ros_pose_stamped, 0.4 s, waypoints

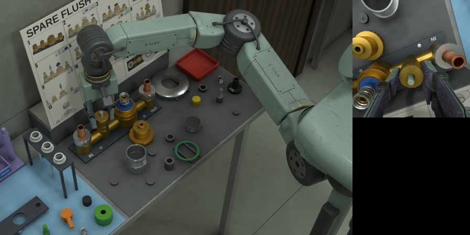R 717 236 90, 0 0 -100, 38 93 0, 37. Camera -95 815 1246, 45 -47 -76, -70 -72 4
pose: {position: {x: 0.7174, y: 0.2364, z: 0.0896}, orientation: {x: -0.194, y: -0.981, z: 0.000, w: 0.002}}
gripper: {position: 0.0365}

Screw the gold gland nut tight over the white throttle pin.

pose: {position: {x: 0.7179, y: 0.2374, z: 0.0902}, orientation: {x: -0.634, y: -0.773, z: -0.002, w: -0.002}}
gripper: {position: 0.0267}
